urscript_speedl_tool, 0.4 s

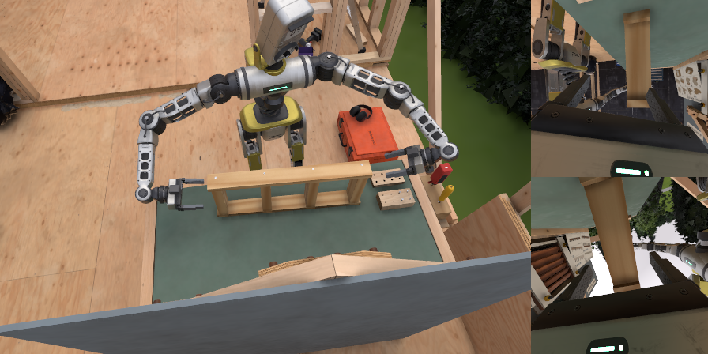R -296 1146 630, 99 15 8, -8 0 100, 100. L 429 1112 721, -88 47 7, -20 -24 -95, 100. Base. Camera 1317, -3 85 52, 100 4 0

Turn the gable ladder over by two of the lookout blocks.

speedl(in_tool([0.000, 0.000, 0.000, 0.00, 0.00, 0.00]), a=5) # right
rq_move(22) # right
speedl(in_tool([0.009, 0.079, 0.075, -0.28, -0.48, -0.46]), a=5) # left
rq_move(24) # left
set_base([0.000, 0.000, 0.000])
